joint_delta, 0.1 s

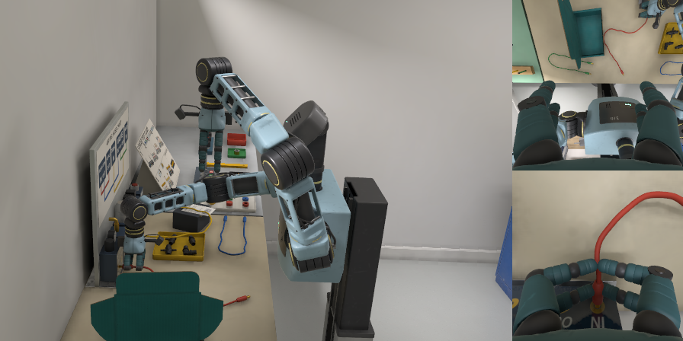R joints 69 26 -73 68 71 -90 -53, 568 -164 45, -1 0 -100, -3 100 0, 0, tips 19 -7 109, 19 8 108, -19 12 108, -19 -11 107. L joints 164 21 -115 74 -26 115 -38, 331 109 545, 0 0 -100, 0 -100 0, 112, tips 19 66 131, 19 -66 131, -19 -66 131, -19 66 131. Torso joints 753. Base. Camera 296 1476 1032, -6 -93 -35, -100 4 6

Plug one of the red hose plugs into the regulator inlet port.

R508475500449498506476500t500517482i500477473m500477474r500523475 L496498499496498500497500 B500500500
